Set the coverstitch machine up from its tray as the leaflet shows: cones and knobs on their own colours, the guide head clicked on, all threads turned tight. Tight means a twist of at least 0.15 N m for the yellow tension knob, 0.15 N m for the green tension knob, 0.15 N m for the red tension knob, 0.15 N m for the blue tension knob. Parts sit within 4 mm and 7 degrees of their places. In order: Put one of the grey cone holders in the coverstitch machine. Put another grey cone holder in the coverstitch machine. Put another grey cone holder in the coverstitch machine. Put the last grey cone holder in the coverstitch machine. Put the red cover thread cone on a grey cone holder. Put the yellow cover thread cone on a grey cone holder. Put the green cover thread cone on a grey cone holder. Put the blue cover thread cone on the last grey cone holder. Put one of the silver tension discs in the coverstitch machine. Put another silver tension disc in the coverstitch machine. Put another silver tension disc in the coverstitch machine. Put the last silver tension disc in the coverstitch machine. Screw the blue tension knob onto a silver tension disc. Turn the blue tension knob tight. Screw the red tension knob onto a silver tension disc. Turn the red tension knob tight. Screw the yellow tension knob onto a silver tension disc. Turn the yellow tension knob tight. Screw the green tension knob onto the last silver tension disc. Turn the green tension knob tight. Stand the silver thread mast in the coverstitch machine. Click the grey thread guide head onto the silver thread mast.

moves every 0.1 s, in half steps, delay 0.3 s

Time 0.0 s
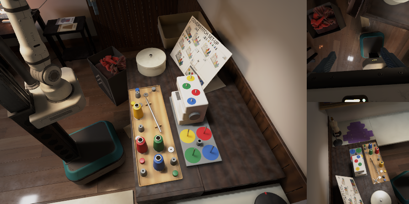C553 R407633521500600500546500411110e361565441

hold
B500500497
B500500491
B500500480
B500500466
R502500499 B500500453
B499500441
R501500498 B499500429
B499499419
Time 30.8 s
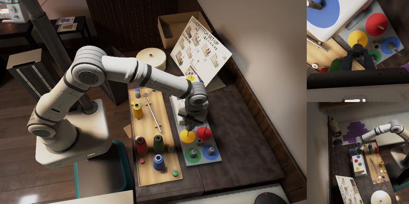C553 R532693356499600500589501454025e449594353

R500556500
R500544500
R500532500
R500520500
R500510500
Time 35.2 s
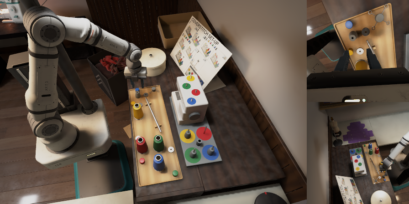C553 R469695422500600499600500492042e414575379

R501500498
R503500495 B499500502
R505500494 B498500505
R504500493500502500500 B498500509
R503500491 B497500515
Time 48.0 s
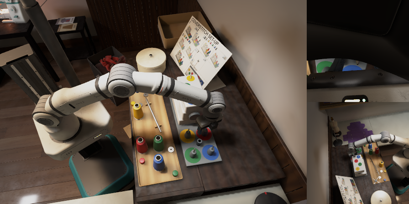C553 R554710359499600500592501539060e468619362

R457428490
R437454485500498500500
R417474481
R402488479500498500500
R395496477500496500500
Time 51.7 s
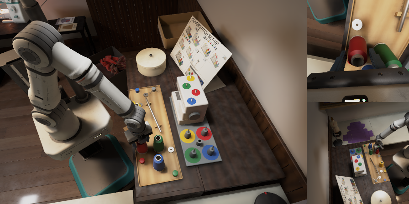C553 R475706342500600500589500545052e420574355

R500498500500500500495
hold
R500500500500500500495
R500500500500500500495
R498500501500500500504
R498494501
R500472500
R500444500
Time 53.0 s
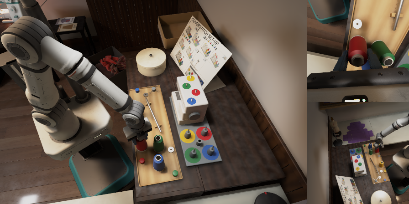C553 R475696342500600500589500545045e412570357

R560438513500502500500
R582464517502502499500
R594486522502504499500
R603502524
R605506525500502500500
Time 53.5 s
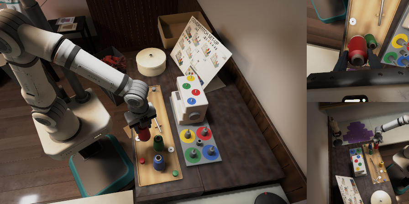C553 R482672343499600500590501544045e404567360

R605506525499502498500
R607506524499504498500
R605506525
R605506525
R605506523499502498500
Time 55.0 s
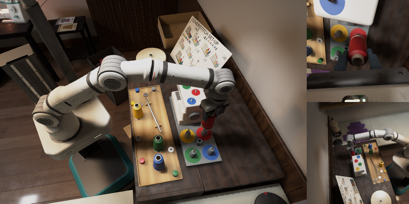C553 R554680358499600500592501538045e462609362

hold
R498506501
R498514501
R500526500
R500534500
R500546500
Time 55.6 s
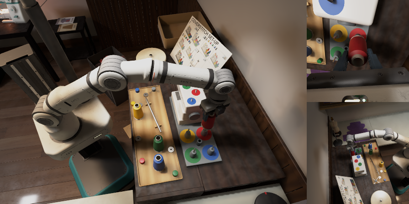C553 R554680358499600500592500538045e462609362

R500554500499500498500
R498558501
R498556501
R500544500
R500530500
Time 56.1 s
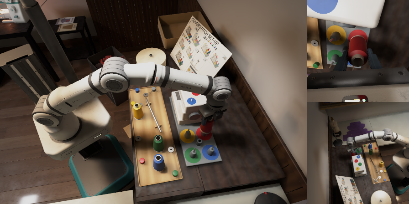C553 R554691358500600500592500538045e463611362

R500516500
R498510501
hold
hold
hold
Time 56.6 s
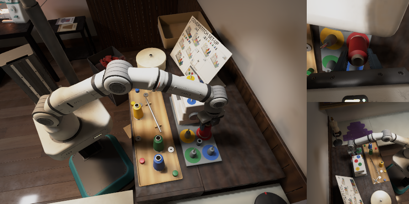C553 R554701358500600500592500538045e465614362

R500502500500500500515
hold
R500500500
hold
hold
hold
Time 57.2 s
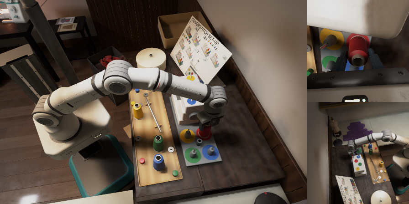C553 R554702358500600500592500538054e465614362

R500494500
R500472500
R496448499
R483428499
R466424498
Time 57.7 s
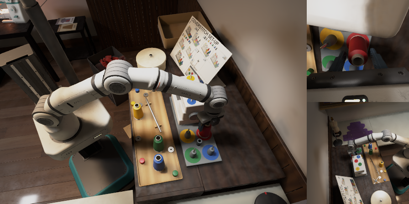C553 R554701358500600500592500538060e465614362

R445440498
R427462494
R410484493501502502500
R398498493
R392506495500502500500
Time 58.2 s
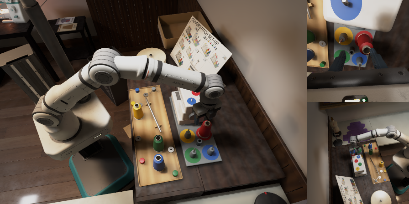C553 R545685358500600500592500538060e457602362

R390506495500504500500
R390508503
R393508513499502502500
R396508531499502502500
R400508544
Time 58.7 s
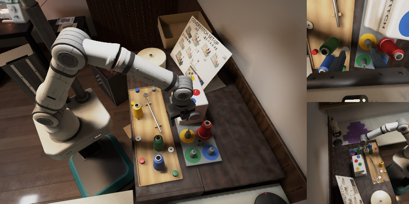C553 R517685357501600500593499536060e437583361

R409508558500502500500
R416508569500504500500
R420508574
R420508576501502502500
R422512573
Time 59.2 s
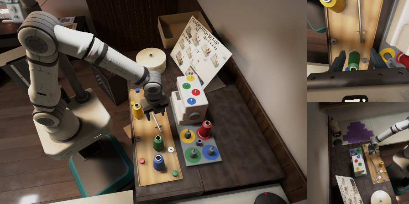C553 R491687368501600500594500534060e419572366

R427516570
R445520554502502501500
R466524533
R486518515
hold
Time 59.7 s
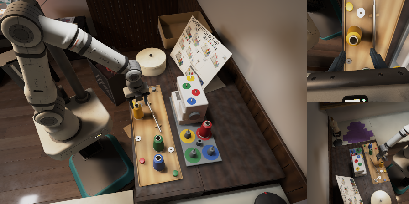C553 R471690388500600499595500533060e406568371

R500500500500500500500
hold
hold
R501512502
R501528502
R501546502
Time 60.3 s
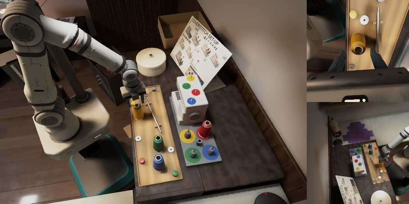C553 R468693391500600500595500532060e406568373

R502554501
R500544500
R500530500
hold
R500504500
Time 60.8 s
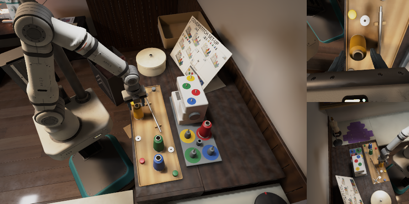C553 R468702391500600500595500532060e413571375

hold
hold
R500500500500500500495
hold
R500500500500500500495
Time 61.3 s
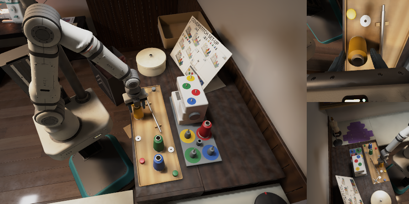C553 R468706391500600500595500532060e416572376

R500498500500500500495
R500498500500500500495
R500500500500500500495
R500500500500500500495
R500500500500500500495
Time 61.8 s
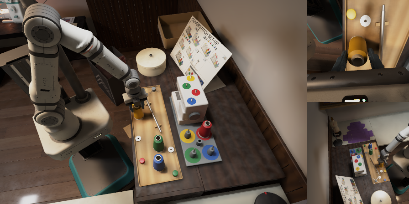C553 R468706391500600500595500532047e416572376

hold
R500500500500500500495
R505490494
R512468486
R529452471500500500504
R550448452
R565452439
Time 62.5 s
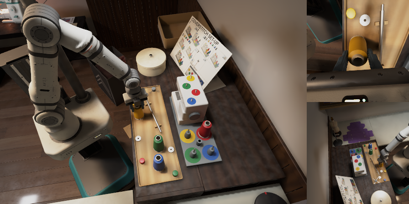C553 R469704390500600500595500532045e416572376

R572458433
R574460434
R575460438
R580460445
R584460452
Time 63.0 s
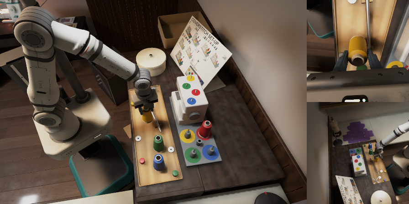C553 R484692376499600500595500532045e415571369

R590460459500502500500
R592460466
R595460474
R596462478
R592474479
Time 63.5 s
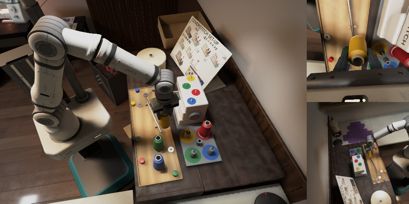C553 R506681362499600501595501531045e425575364

R582492482499502498500
R561512486
R534528494
R512530498
hold
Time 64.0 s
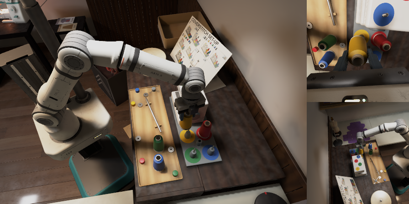C553 R530675356499600500595501530045e441586361

R500502500
hold
hold
R498506501
R498514501
R498526501
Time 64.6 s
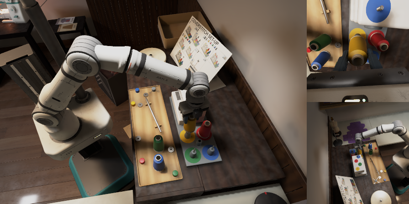C553 R532680356500600500595500530045e445590361

R500534500
R500546500
R501554502
R498558501
R498556501
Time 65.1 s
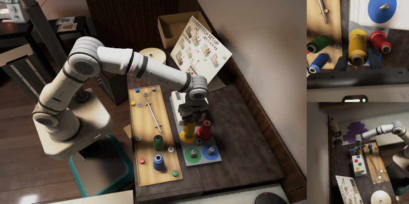C553 R532685356500600500595500530045e447591361

R500544500
R500530500
R500516500
R500508500
R500504500
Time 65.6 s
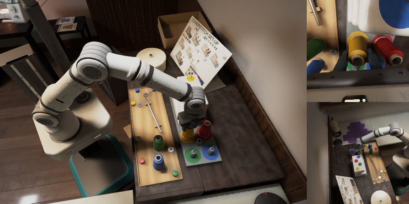C553 R532699356500600500595500530045e451595360

hold
hold
R500502500500500500515
hold
hold
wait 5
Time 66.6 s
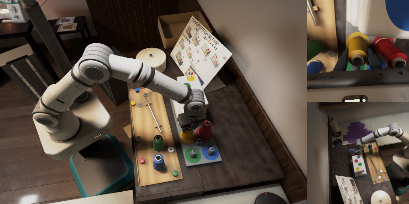C553 R532701356500600500595500530045e452596360

hold
R500498500
R500484500
R498462501
R491440497
R477426492
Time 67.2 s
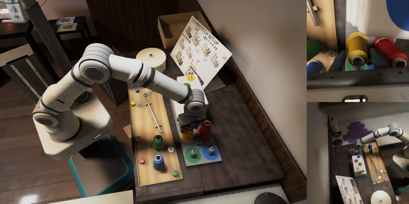C553 R532702356500600500595500530060e452596360

R456434486500502500500
R435458478500504500500
R418484470500506500500
R407504467500506500500
R402518466499506502500
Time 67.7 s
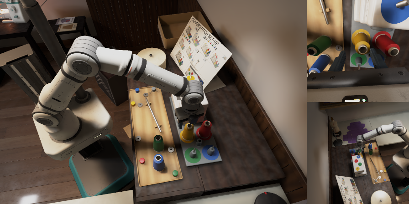C553 R527687354500600500595500530060e444588360

R404524466499506502500
R421528471
R444530481500502500500
R470526490
hold
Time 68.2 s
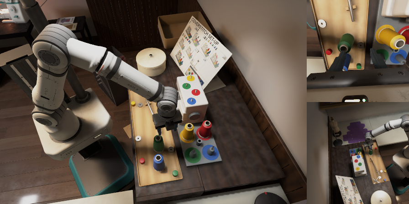C553 R503688346500600500597500525060e427577358

hold
hold
hold
R500514500
R500530500
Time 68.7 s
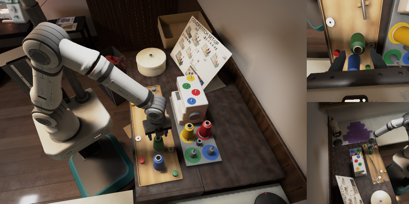C553 R495693344500600500597500524060e425576356

R500546500
R500552500
R500546500
R500530500
R498514501
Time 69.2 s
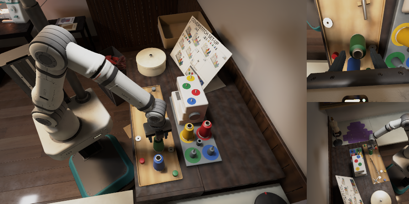C553 R495700344500600500597500524060e428578356

hold
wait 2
R500498500500500500495
hold
hold
R500500500500500500495
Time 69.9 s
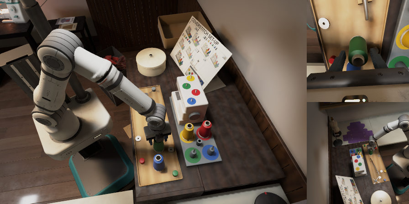C553 R495706344500600500597500524060e432580355

hold
R500500500500500500495
hold
R500500500500500500495
hold
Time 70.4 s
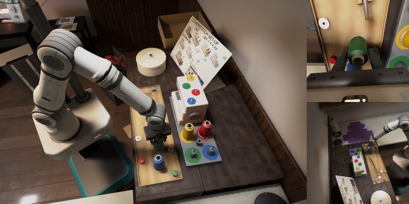C553 R495706344500600500597500524046e432580355

R500500500500500500495
R502486499500500500504
R504464499
R513442496
R529428491
R550426485
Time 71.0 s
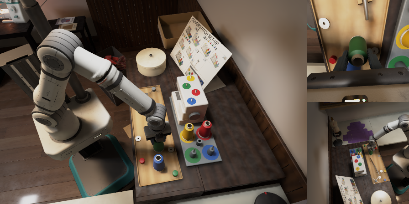C553 R495705344500600500597500524044e432580355

R568432478
R580442474500502500500
R586448474
R588452474500502500500
R588454474
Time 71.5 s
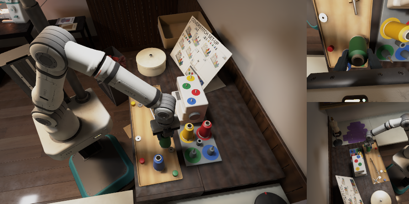C553 R505688340500600500597500524044e429578355

R582466474
R570486477
R552508485
R529526493
R512528497
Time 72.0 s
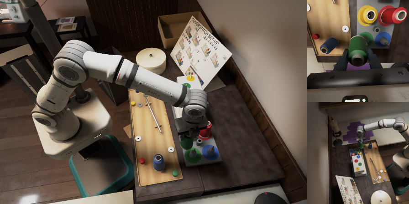C553 R528675333499600500597501522044e442588351

R502514499
hold
hold
hold
R500506500
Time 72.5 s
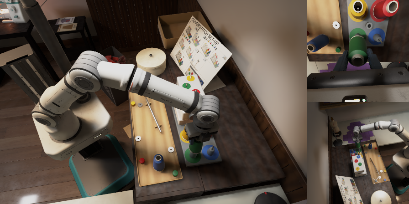C553 R536680330500600500597500522044e449595349

R500514500
R500524500
R500534500
R498546501
R500554500
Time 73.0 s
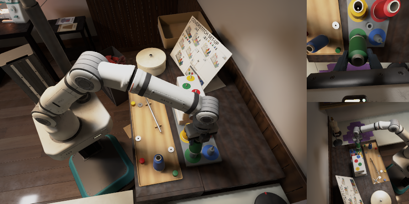C553 R536682330500600500597500522044e449595349

R500558500
R498556501
R498544501
R500530500
R500518500
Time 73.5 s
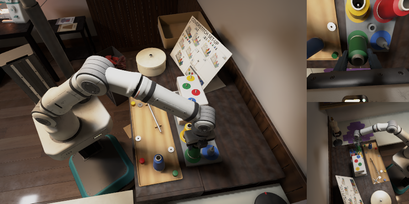C553 R536696330500600500597500522044e452599349

R500510500
hold
hold
R500502500500502500516
hold
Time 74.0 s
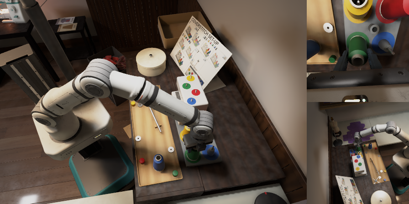C553 R536701330500600500597500522044e455601348

hold
hold
hold
hold
hold
hold
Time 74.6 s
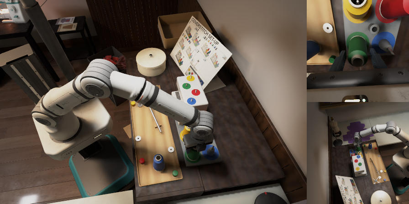C553 R536702330500600500598500522060e455602348

R498484501
R498458501
R489436499
R473424493
R450434486
R427460480
